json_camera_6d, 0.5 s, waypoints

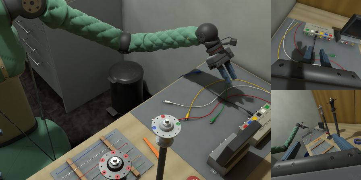R -354 164 720, 96 -15 25, 27 79 -55, 110. L 390 -46 1145, 49 87 7, -75 46 -48, 28. Camera 1671, 0 -71 -71
{"right": {"position": [-0.354, 0.164, 0.720], "rotation": [0.118, -0.596, -0.794, 0.266, 0.789, -0.553], "gripper": 0.110}, "left": {"position": [0.390, -0.046, 1.145], "rotation": [0.448, -0.180, -0.876, -0.747, 0.464, -0.477], "gripper": 0.028}}

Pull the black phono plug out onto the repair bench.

{"right": {"position": [-0.354, 0.164, 0.721], "rotation": [0.117, -0.597, -0.794, 0.266, 0.789, -0.554], "gripper": 0.110}, "left": {"position": [0.453, 0.040, 1.135], "rotation": [0.503, -0.050, -0.863, -0.755, 0.460, -0.467], "gripper": 0.027}}
